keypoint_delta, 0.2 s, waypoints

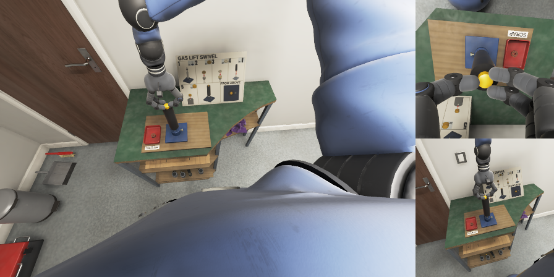R -189 507 445, -6 100 -2, -99 -6 -10, 12, tips 0 -19 159, 15 15 161, -15 15 160. Base. Camera 762, 0 88 48, 100 0 0

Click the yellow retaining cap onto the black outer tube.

R500495499521502503476499498t500487500i500515500m500515500 B500500500
